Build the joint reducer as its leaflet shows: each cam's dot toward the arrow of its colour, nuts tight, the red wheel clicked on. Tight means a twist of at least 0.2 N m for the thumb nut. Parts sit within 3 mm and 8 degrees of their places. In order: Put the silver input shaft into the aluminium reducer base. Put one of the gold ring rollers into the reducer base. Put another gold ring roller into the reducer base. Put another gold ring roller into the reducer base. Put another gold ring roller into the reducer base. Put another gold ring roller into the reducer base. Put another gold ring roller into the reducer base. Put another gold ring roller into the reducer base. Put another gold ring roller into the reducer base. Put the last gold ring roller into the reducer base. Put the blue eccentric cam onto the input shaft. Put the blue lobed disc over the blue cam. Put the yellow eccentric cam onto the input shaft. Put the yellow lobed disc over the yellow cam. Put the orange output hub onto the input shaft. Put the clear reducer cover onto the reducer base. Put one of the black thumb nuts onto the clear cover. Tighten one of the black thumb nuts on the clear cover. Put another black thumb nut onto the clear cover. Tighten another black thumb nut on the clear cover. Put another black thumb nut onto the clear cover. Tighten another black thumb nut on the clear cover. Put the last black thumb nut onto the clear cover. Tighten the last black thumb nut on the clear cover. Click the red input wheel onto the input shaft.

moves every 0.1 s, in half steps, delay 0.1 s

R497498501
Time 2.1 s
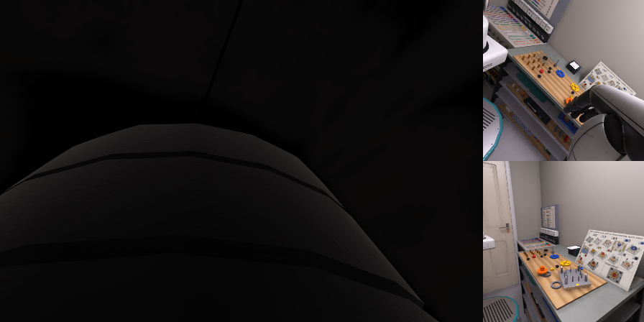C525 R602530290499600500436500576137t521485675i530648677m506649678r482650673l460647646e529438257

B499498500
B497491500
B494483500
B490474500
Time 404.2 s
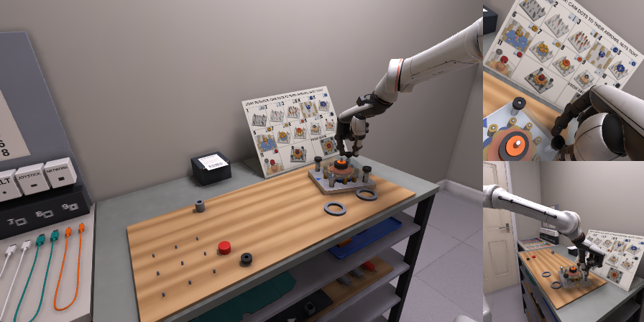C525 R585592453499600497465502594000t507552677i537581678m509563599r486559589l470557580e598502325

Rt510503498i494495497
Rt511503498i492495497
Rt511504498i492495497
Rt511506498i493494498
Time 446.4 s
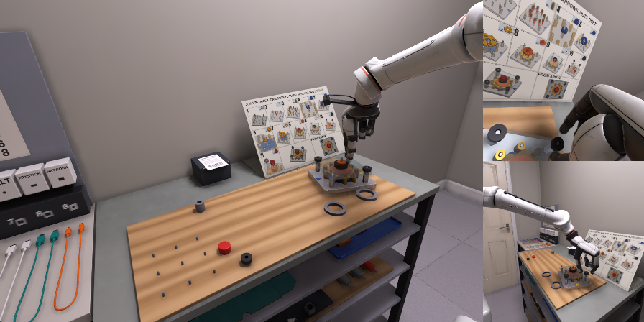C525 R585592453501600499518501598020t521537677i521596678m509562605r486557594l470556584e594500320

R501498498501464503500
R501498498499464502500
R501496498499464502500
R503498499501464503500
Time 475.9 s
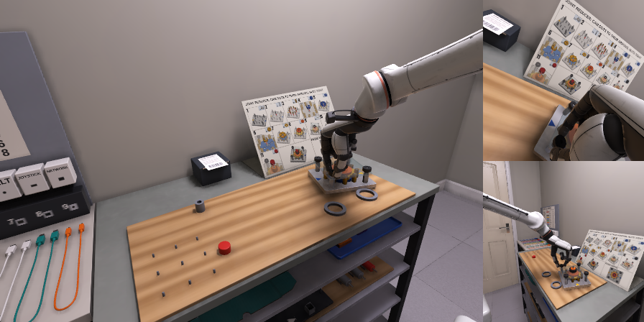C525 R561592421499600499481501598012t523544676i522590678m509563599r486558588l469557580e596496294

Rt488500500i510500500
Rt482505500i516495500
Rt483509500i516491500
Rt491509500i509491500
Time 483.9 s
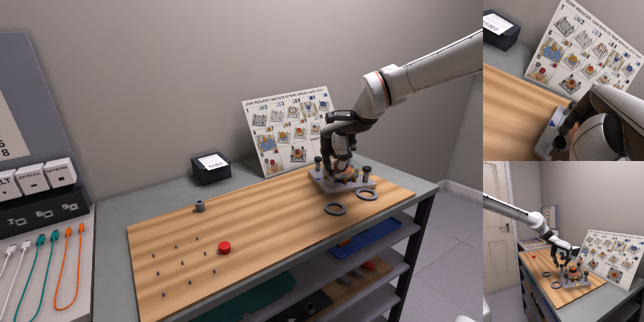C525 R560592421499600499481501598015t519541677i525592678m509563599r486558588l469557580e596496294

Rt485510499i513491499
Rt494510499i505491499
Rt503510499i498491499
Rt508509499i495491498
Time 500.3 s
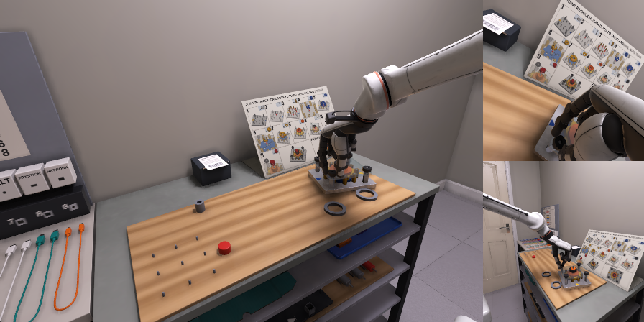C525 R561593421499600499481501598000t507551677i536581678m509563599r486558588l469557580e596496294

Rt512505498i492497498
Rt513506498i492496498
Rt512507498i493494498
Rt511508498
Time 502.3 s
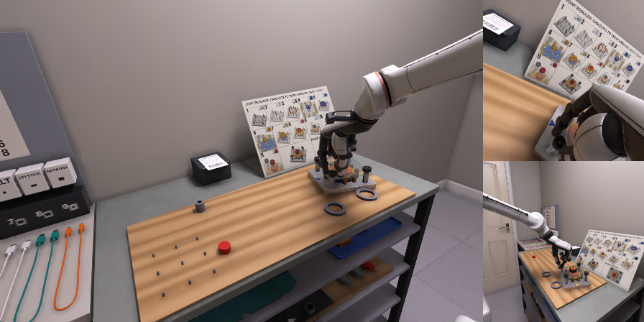C525 R561593421499600499481501598000t507551677i535582678m509563599r486558588l469557580e596496294

Rt513505498i493496498
Rt513506498i493495498
Rt512507498i494494498
Ri496493498
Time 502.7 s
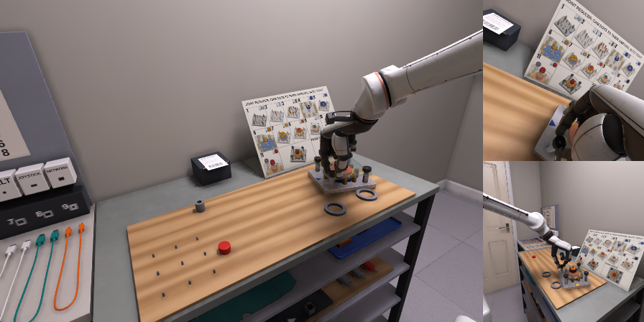C525 R561593421499600499481501598008t516546677i526587678m509563599r486558588l469557580e596496295

Rt504499500i497502500
Rt502496500i499505500
Rt500496499i501505499
Rt494498499i506503499
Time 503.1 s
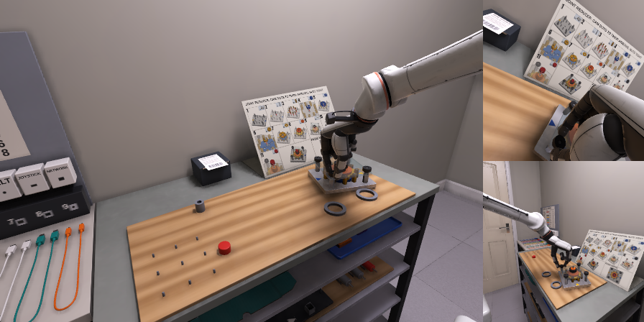C525 R561593421499600499481501598013t521543677i522590678m509563599r486558588l469557580e596496294

Rt487503499i513498500
Rt483508500i516493501
Rt487510500i513491500
Rt495509500i505491499
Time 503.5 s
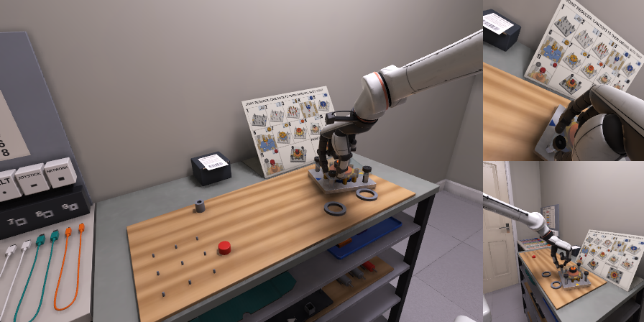C525 R560593421499600499481501598008t506546676i538588678m509563599r486558588l469557580e596496295

Rt503509499i498491498
Rt507509499i494491498
Rt508506500i495494499
hold
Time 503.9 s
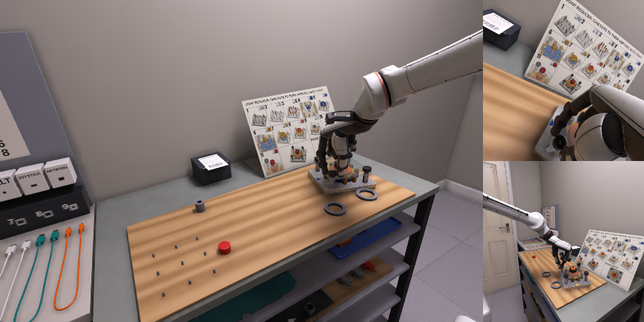C525 R561593421499600499482501598000t505553676i538580677m509563599r486558588l469557580e596496294

Rt507505500i497496499
Rt507505499
Rt508505499i497496498
hold
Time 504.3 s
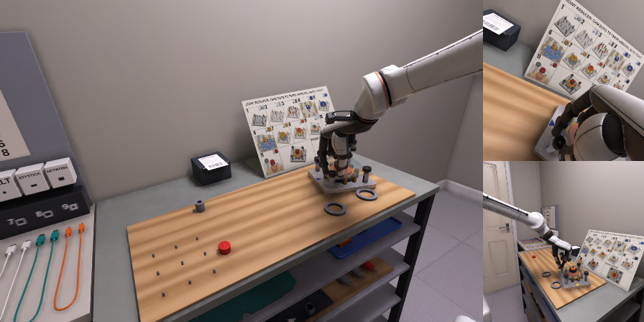C525 R561593421499600499481501598000t506552676i536581678m509563599r486558588l469557580e596496294

Rt508505499i497496498
hold
hold
Rt501500500i500501500
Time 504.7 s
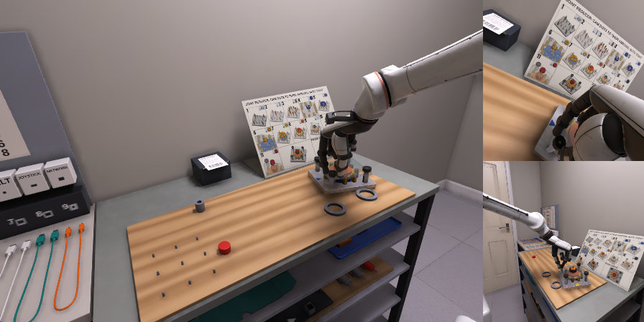C525 R561593421499600499481501598002t508550676i534583678m509563599r486558588l469557580e596496295

Rt499498500i502504500
Rt498497500i503504500
Rt497498500i503503500
Rt497500500i504500500
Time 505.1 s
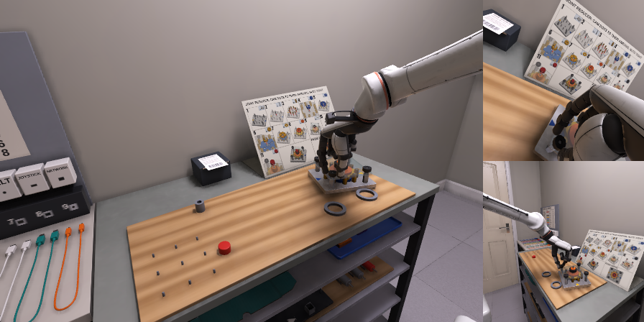C525 R561593421499600499481501598006t506548676i537586678m509563599r486558588l469557580e596496295

Rt496503500i504498500
Rt497504500i504497500
Rt499504500i500496500
Rt504506500i497494499
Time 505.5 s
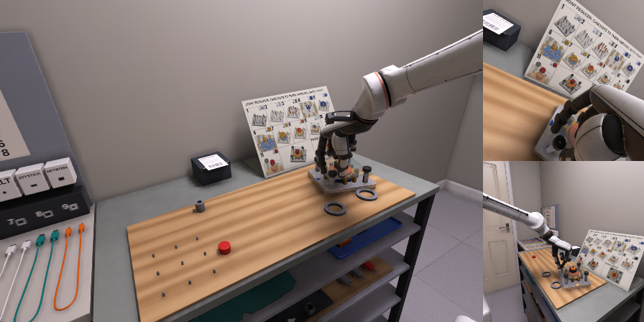C525 R560593421499600499481501598003t502550676i542584678m509563599r486558588l469557580e596496295

Rt507508499i494491498
Rt508508499i495491498
Rt508505500i497495499
hold
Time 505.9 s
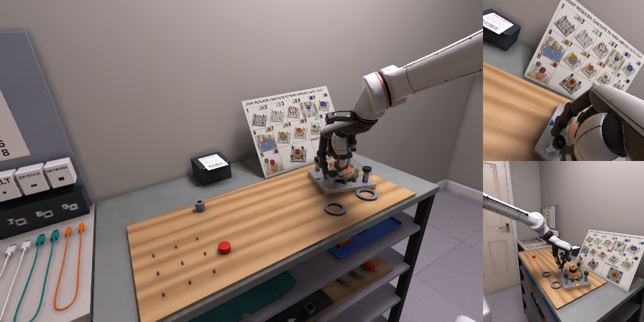C525 R561593421499600499481501598000t504553676i537579677m509563599r486558588l469557580e596496294

hold
hold
hold
hold
hold
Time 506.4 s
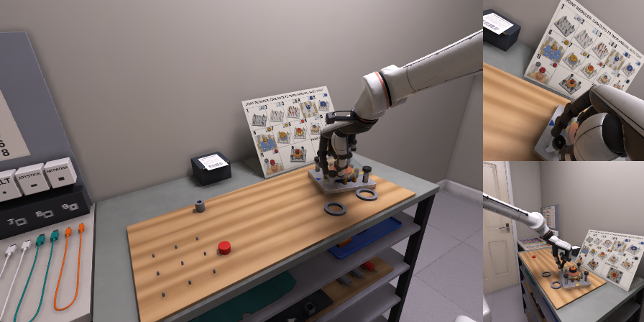C525 R561593421499600499481501598000t506552677i537580678m509563599r486558588l469557580e596496294

Ri497496498
hold
Rt503505499i499497499
Rt499501499i503501499
Rt496498499i504503500
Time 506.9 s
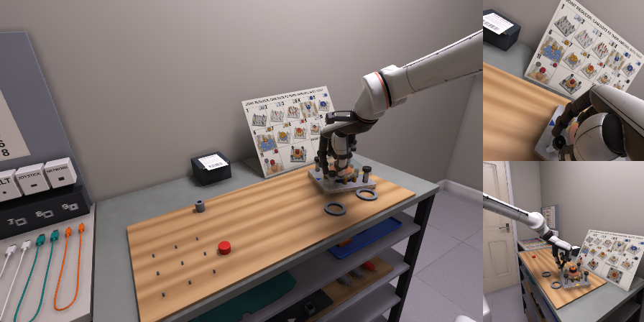C525 R561593421499600499481501598000t505552677i537581678m509563599r486558588l469557580e596496294

Rt499496500i502505500
Rt505493500i495508501
Rt513491500i488509500
Rt516493500i484507500
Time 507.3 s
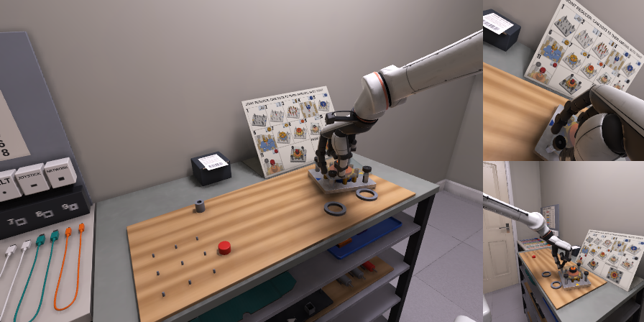C525 R560593421499600499481501598007t506547676i536588678m509563599r486558588l469557580e596496295

Rt498501500i501499500
Rt501500501i497500501m500499503r500500502l500500501
Rt505498500i496500500m499499506r499500503l500500502
Ri491502500l500500502
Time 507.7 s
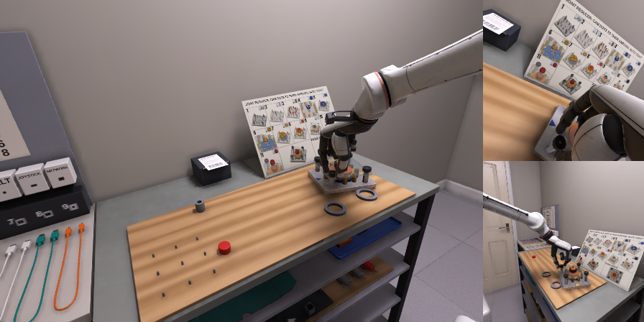C525 R560593421499600499481501598012t513544677i529591678m509563601r487558589l469557580e596496295

R502500501r499500503l500500502
R501502503501500498500m500500501l500500502
R501502503501500496500i499500500r500499502
Rl501499501
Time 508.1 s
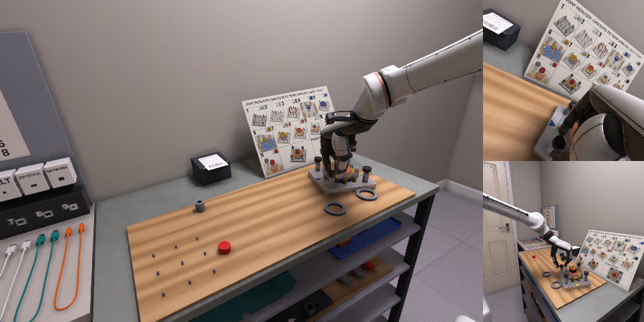C525 R561593421500600500482500598015t521541676i522591678m509562605r485558593l469557583e596496295

Rl501499501
Ri499501500
hold
Rt500504500i500496500
hold
Rt500504500
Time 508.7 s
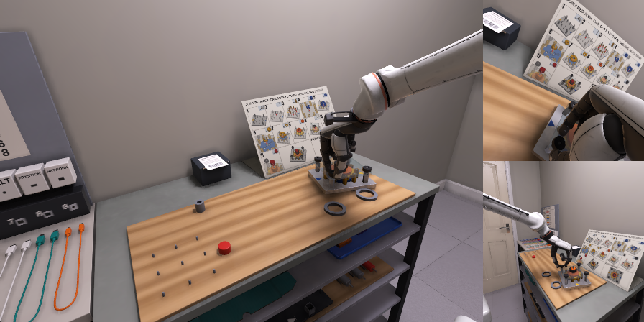C525 R561593422500600500481500598013t522542677i522590678m509562605r486557594l470556584e596496295

Rt500499500i500495500
Ri500495500
Ri500495500
Ri500497500
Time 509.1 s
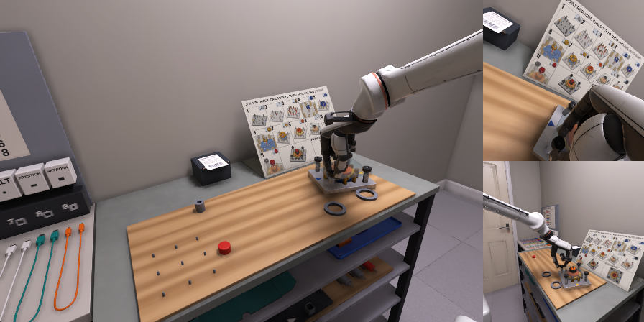C525 R561593422500600500481500598012t521541677i522586679m509562605r486557594l470556584e596496295

Rt500509498i501493497m500500499r500500499l501500499
Rt501516496i502486495m500499495r500500496l501500496
Rt501521494i503480493
R501502498500506500500m500500495r500500496l501501496
R501502498500518500500m500500495r500500496l501501496
R501502496498526499500t502519495i503482494r500501496
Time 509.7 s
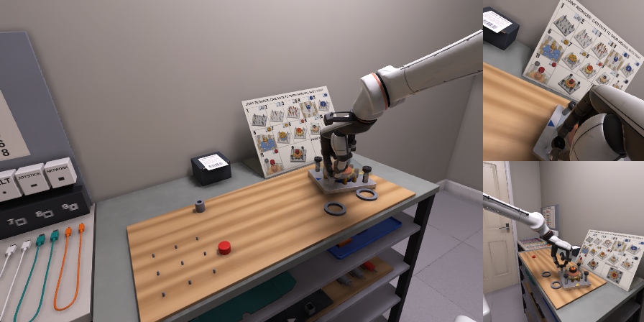C525 R561593422500600500485500599008t521543676i522584678m509562600r486557589l470556580e595496295

R501502498498528499500m500500496r500501496l500501497
R501502498498528499500m500500496r500501496l500501497
R501502498498528499500
R501502498501530498500t505519495m500500496r500501496l500501497
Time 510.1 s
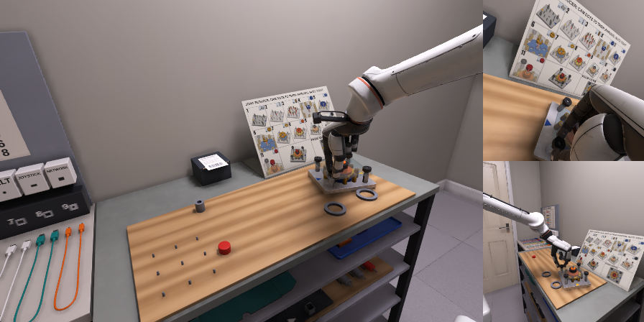C525 R561593422500600500506500600008t520544676i522584678m509562595r486558584l470558576e595496296

R501502498501528498500m500500496l500501497
R501502498499528497500
R501502498498530499500m500501497r499502498l500501499
R501502498498530499500
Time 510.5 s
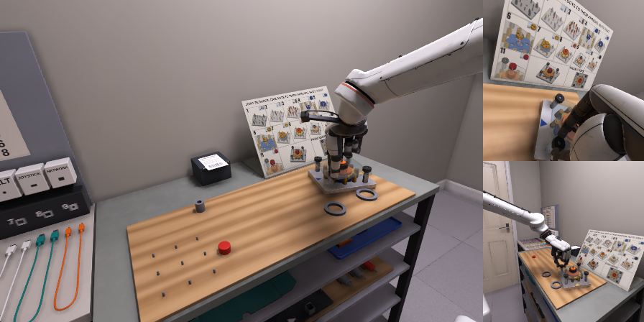C525 R561593422500600500527500596008t521544676i523584678m509562591r486558581l469559573e594496298

R501502498499528497500
R499502497499528497500m500501499r500502499
R499502497498528499500
R500502500500522500500
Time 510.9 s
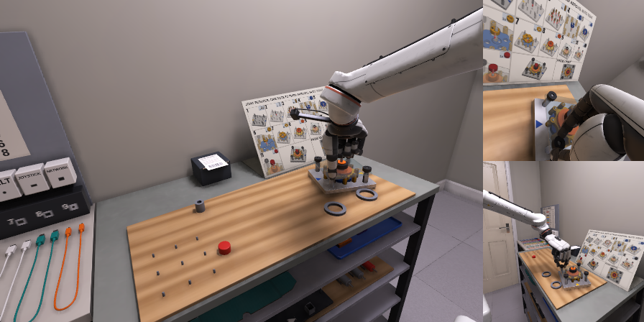C525 R561593422500600500547500588009t521544676i522584678m509564589r486561580l469560572e592496301

hold
R499502497498502499500
hold
hold
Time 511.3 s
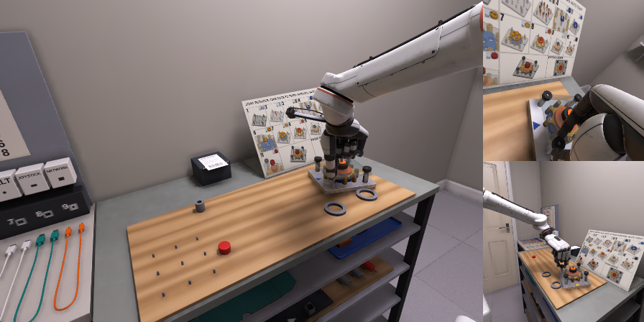C525 R561593422500600500553500585009t521544676i522584678m509564589r486561579l469560572e591496302

R503502499500512500500
R503502499500524500500
R502502501498528499500
R500502500498528499500
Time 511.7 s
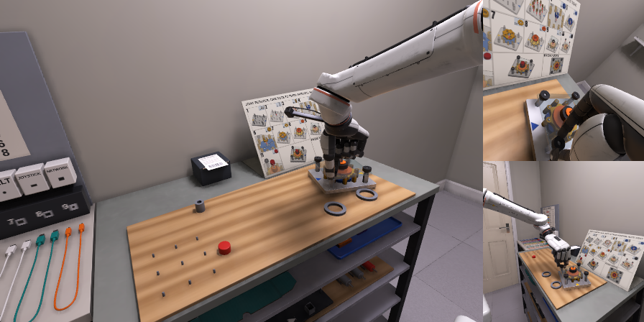C525 R561593422500600501563499578009t521544677i523584678m509564589r486561579l469560572e589497305

R500502500498528499500
R500502500498526499500
R500502500500516500500t506520494i503483494
hold
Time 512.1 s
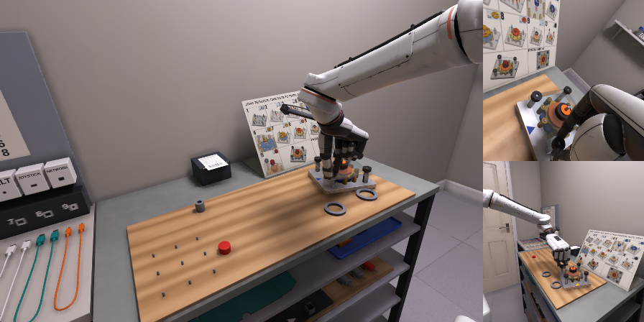C525 R561593422500600500576500565009t520544676i523584678m509564589r486561579l469560572e586498309

hold
hold
R503502499498512499500
R503502499498524499500
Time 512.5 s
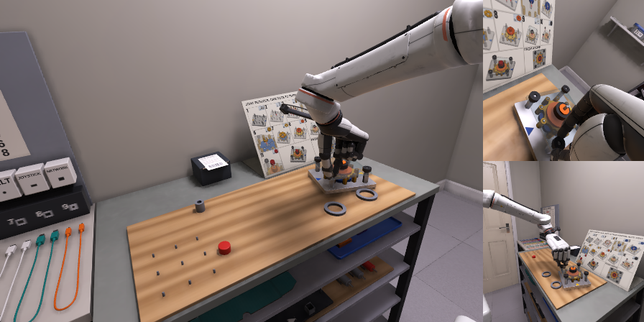C525 R561593421501600500578499563009t521543676i523584678m509564589r486561579l469560572e586498310

R501502498500528500500
R501502498500528500500
R501502498498528499500
R501502498497526501500
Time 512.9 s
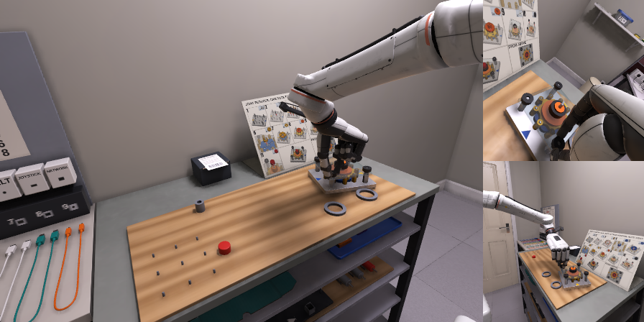C525 R561593421501600500589499546009t520543676i524584678m509564589r486561579l469560572e583500315

R500502500497516501500
R501502498500508500500t508520494
hold
hold
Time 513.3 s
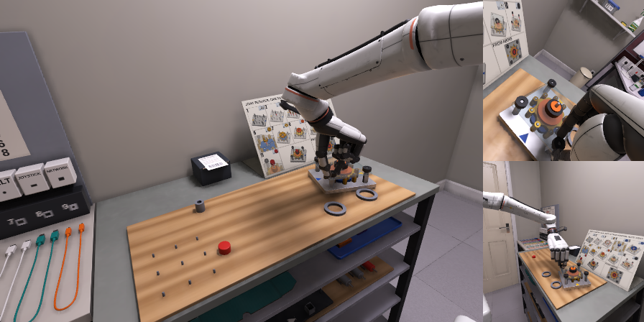C525 R561593421501600500593499537009t519544676i524584678m509564589r486561579l469560572e581501317

Rt507515496i501488496
Rt502505499i500496499
Rt500499500i500501500
Rt500499500i500501500
Rt501498500i500502500
Rt501498500i500503500
Rt501495500i499508500m500499502r500499502l500499502
Rt501495500i498511500m500500503l500500504
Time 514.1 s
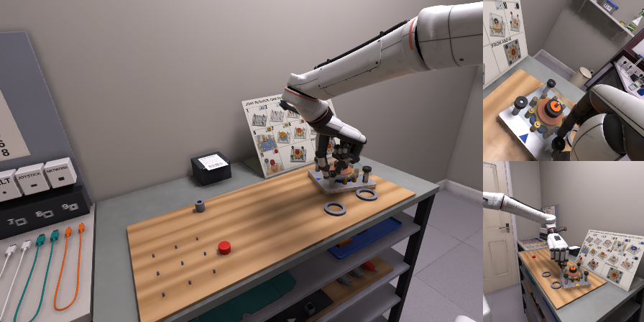C525 R561593421501600500593499537014t520540677i524586678m509564589r486561579l469560572e581501317

Rt501498500i497512500m500498510r500497508l500498505
Rt501500500i497510501m500499506r500498505l501497508
Rt501501500i498507501m500499510r500496506
Rm499500508r500497505l501500504
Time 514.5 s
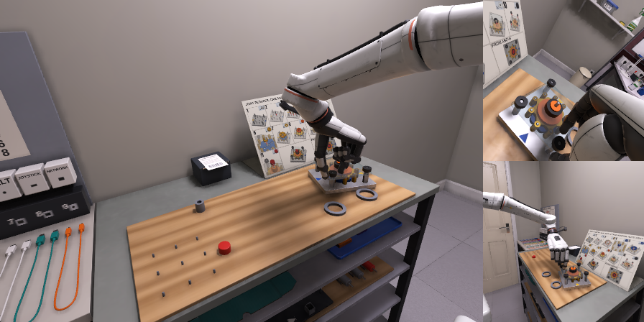C525 R561593421501600500593499537021t520537677i521597677m509562597r486558586l469556580e581501318

Rl501500502
Ri499502501r500500503l501500502
Ri499500501m500500502r500501502
R502500501r500501502l500499502
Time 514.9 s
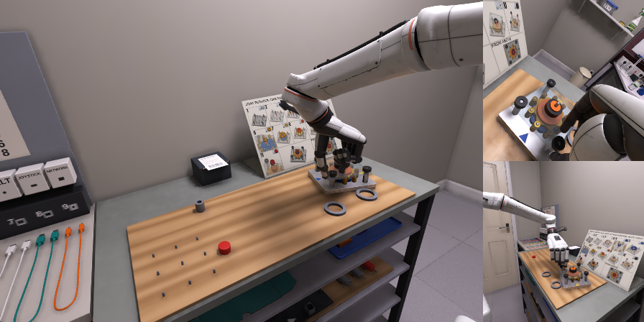C525 R561593421501600500593499537022t521537677i521599678m509562604r486556592l470556583e581501317

R502498501497500501500i499499500r500501502
R502494501497496501500i500499500
R502492501497484501500i500498500l501500500
R501492498500472500500
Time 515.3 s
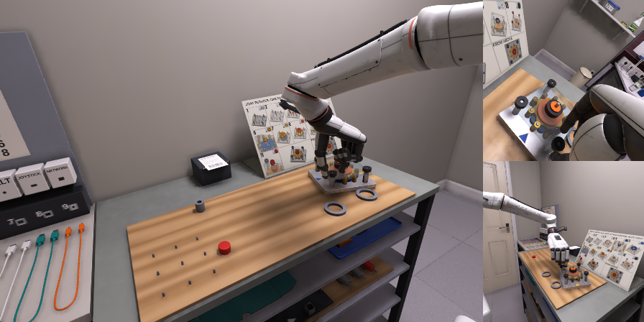C525 R561592422500600498591500542021t521537677i521598679m509561605r486557593l469555585e582501317

R501494498502466501500i500497499
R501496498502464501500
R501496498500464500500
R501498498499464502500i500499500
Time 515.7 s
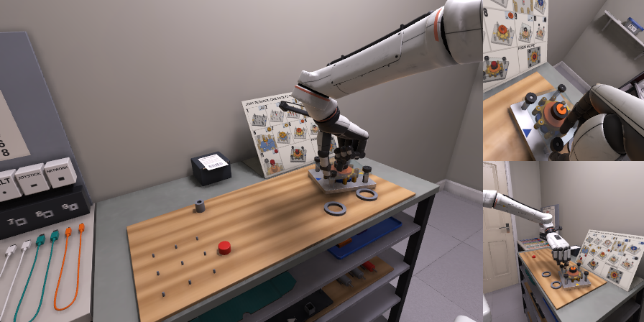C525 R561592421501600498577500564020t521537677i521596678m509561605r486557593l470555585e586498310

R500498500501464503500
R502498501501464503500
R503496499502464501500
R501496498502464501500
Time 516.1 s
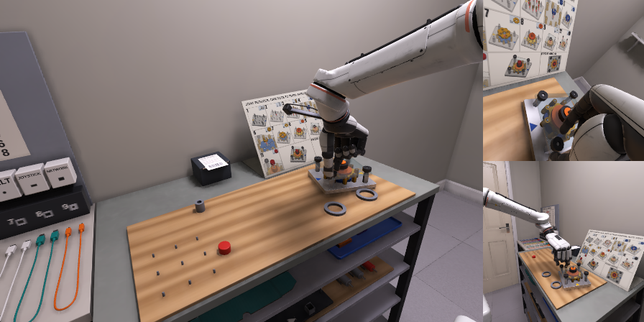C525 R561592422501600498556501583020t521537677i521596678m509561605r486557593l470555585e590497304

R501498498501464503500
R501498498501464503500
R502498501501464503500
R502498501501464503500
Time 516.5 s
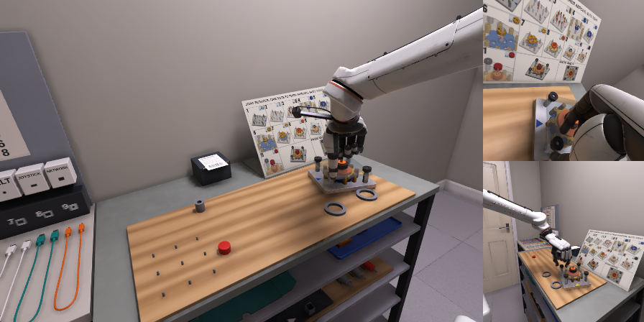C525 R561592422501600498531501595020t521537677i521596678m509561605r486557593l470555585e593496298

R503498499502464501500
R501498498502464501500
R501498498499466502500
R501500498499464502500
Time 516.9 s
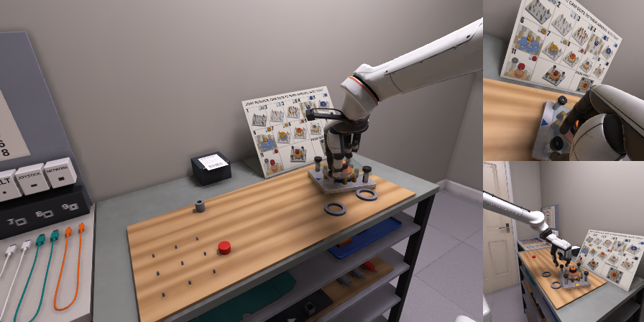C525 R561592421501600498504502600020t521537677i521596678m509561605r486557593l470555585e595496295

R500498500501464503500
R502498501501468503500
R502500501499480502500
R500504500
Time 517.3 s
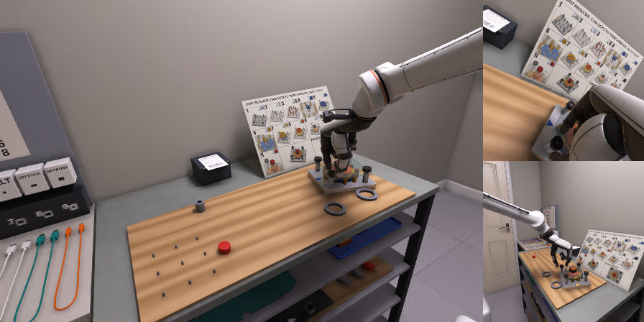C525 R561592422501600499481501598020t521537677i521596678m509561605r486557593l470555585e595496295

R501508498
R501508498
hold
hold
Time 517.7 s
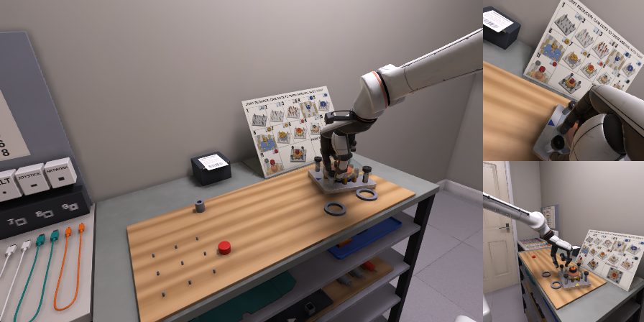C525 R561593422500600499481501598020t521537677i521595678m509561605r486557593l470555585e595496295

R499504497502500501500
R497506497
hold
hold
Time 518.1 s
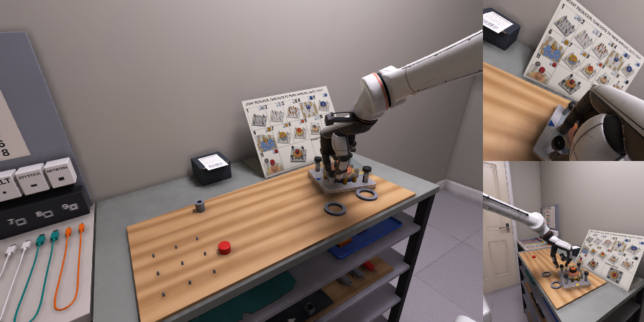C525 R561593422500600500481500598020t521537677i521595678m509561605r486557593l470555585e596496295

Rt500503500i500498500
Rt500505500i500496500
hold
Rt500504500i500495500
Rt500499500i500494500
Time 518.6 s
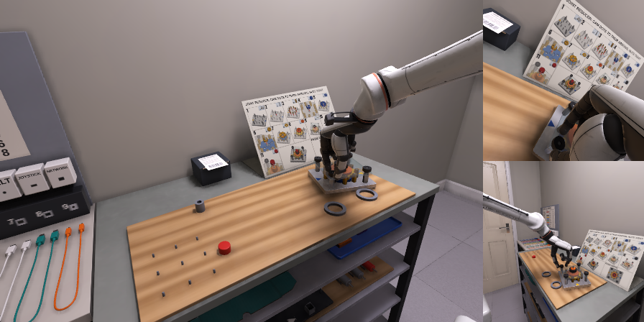C525 R561593422500600501481499598015t521541677i521593678m509561605r486557593l470555585e596496295

Ri501494500
Ri501493500
Ri501492500
Ri501492499
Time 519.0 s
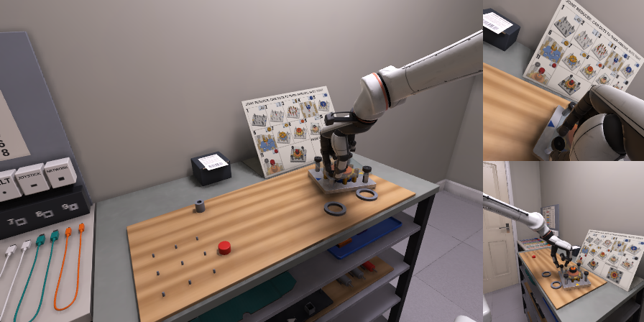C525 R561593422500600501481499598015t521540677i522590679m509562605r486557593l470555585e596496295

Ri501490499
Ri501491499
Rt501501500i501496499
Rt501509498i502490496m500500498r500501499l500500499
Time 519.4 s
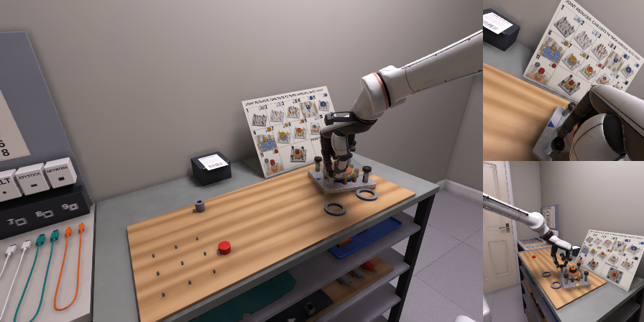C525 R561593422500600501481499598012t521540677i522585680m509562605r486557593l470555585e596496295

Rt502516496i503483494m500499495r500500496l500500496
R499506496498502499500t502520494i504478492l501500496
R499506496498510499500m500500495r500500496l501501496
R499506496498520499500t501519495m500500495r500500496l501501496
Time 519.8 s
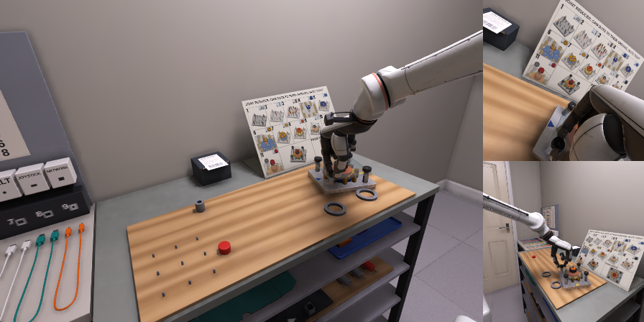C525 R561593422500600501485499599009t521543676i523584678m509561600r486557589l470556581e596496295

R499506496498524499500r500500496
R501506496498524499500m500500496r500501496l500501497
R501506496498524499500t504519495m500500496r499501496l500501497
R501506496498524499500
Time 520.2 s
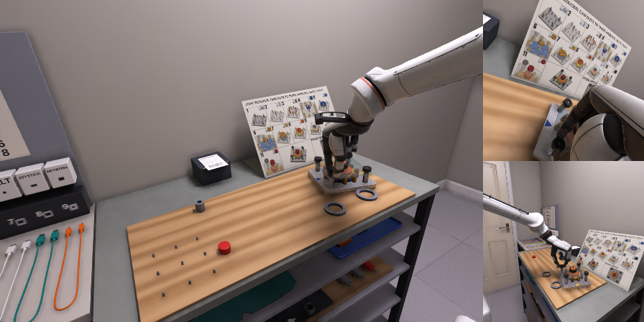C525 R561593422499600501502499600008t518543676i523583678m509562595r486557584l470557576e595496295

R501504496499516497500t506518495m500500496r499501496l500501497
hold
Rt507518495m500501497r500502498l500501498
hold
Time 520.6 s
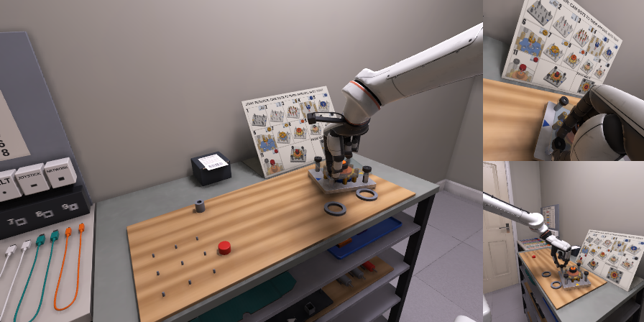C525 R561593422500600501509499600008t518543676i524583678m509562591r486559581l469559573e595496295

R501504496498502499500t508523494i503476491m500502498r500502499l500501499
R501504498498512499500t509533488i505466485r499502499
R501506498498522499500t510535487i506464484
R501504498498526499500t511536487i506464484
R501504496498526499500
